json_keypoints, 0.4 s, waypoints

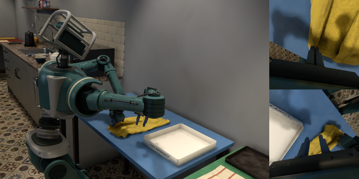R 375 -211 917, 0 31 -95, -77 60 20, 30. L 323 -7 839, -1 42 -91, -3 -91 -42, 3. Base. Camera -407 -1133 1507, 59 75 -31, 79 -60 5
{"right": {"points": [375.3, -249.1, 1031.3, 394.4, -226.5, 912.4, 356.2, -196.4, 922.3]}, "left": {"points": [324.1, -56.7, 948.5, 323.1, -16.9, 834.8, 323.8, 3.6, 844.1]}, "base": [0.0, 0.0, 0.000]}

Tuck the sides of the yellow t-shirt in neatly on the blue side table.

{"right": {"points": [374.7, -248.8, 1031.3, 393.8, -226.1, 912.4, 355.5, -196.1, 922.3]}, "left": {"points": [323.3, -64.4, 937.0, 322.4, -20.7, 824.7, 322.8, -1.5, 834.2]}, "base": [-0.3, 0.0, 0.000]}
